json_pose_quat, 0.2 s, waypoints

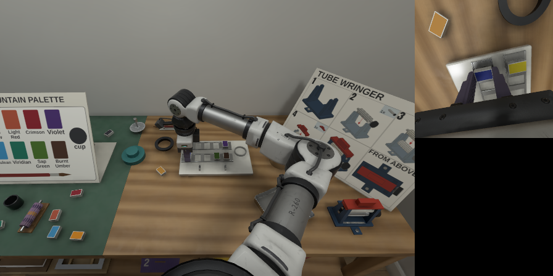R 734 71 39, 0 0 -100, 100 1 0, 31. Base. Head 0 45. Camera 251 0 603, 71 0 -71, 0 -100 0
{"arm": {"position": [0.734, 0.071, 0.039], "rotation": [0.002, 0.703, 0.711, 0.000], "gripper": 0.031}, "base": [0.000, 0.000, 0.000], "head": [0.000, 0.784]}

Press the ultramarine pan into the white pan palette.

{"arm": {"position": [0.734, 0.071, 0.032], "gripper": 0.000}}
